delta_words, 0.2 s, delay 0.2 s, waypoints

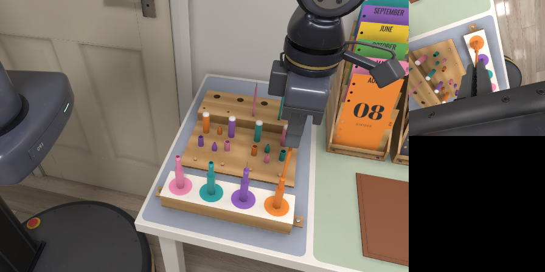R 125 330 348, 0 100 0, -26 0 -97, 5. Base. Camera 537, -1 69 73, 100 2 0

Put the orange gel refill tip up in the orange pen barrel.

R down 60 tipaway 0 open 2 B499500500
